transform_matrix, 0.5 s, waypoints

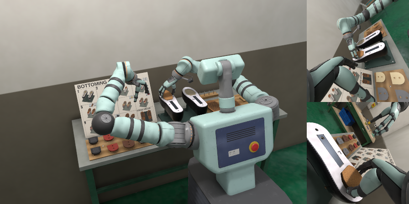R 541 101 164, 21 0 -98, -1 100 0, 51, tips 13 12 104, 17 77 107, 4 72 105. L 435 286 249, 0 0 -100, -58 82 0, 81, tips 13 10 103, 18 -89 104, 3 -90 105. Base. Camera -710 601 913, 82 -27 -51, -33 -94 -4
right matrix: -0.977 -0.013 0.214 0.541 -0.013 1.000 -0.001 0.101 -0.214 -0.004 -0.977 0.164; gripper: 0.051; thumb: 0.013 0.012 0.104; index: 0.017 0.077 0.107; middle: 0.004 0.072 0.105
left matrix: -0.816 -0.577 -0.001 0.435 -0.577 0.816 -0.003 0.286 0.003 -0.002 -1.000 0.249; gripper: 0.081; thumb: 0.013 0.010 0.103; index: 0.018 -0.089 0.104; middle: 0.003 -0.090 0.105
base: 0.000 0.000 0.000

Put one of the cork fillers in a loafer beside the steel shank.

right matrix: -0.959 -0.019 0.282 0.537 -0.022 1.000 -0.005 0.100 -0.282 -0.011 -0.959 0.161; gripper: 0.036; thumb: 0.013 0.020 0.103; middle: 0.003 0.064 0.104
left matrix: -0.820 -0.573 -0.001 0.435 -0.573 0.820 -0.003 0.286 0.002 -0.002 -1.000 0.249
base: 0.000 0.000 -0.001
